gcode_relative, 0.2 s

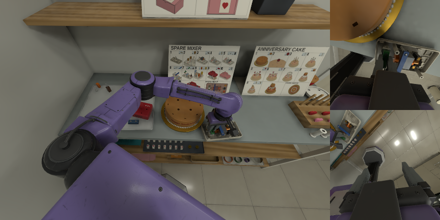R 341 -319 375, 0 0 -100, 0 -100 0, 94. L 475 -28 61, -1 1 -100, 61 -79 -1, 15. Base. Head 31 55. Camera 112 37 624, 49 29 -82, 52 -86 0

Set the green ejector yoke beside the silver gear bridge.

T2 G91 G1 X-0.7 Y-0.6 Z-2.3 A0.0 B0.0 C0.0 S0.0
